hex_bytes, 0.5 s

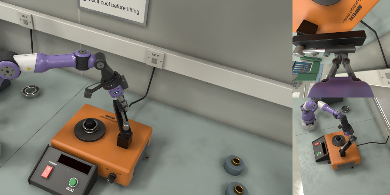R -1 591 683, 44 90 9, -22 2 97, 0. Camera 777, 8 62 78, 99 -12 0

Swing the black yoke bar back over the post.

B3C73B6F27CCBAF800FFF
